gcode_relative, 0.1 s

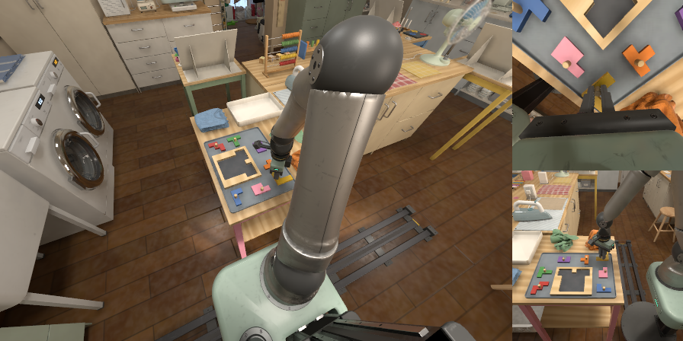R 377 -143 63, 0 0 -100, 78 -63 0, 11. Camera 0 120 683, 55 -25 -79, -41 -91 0

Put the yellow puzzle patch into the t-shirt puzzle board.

G91 G1 X13.2 Y10.0 Z3.8 A0.0 B-0.1 C-6.2 S0.0
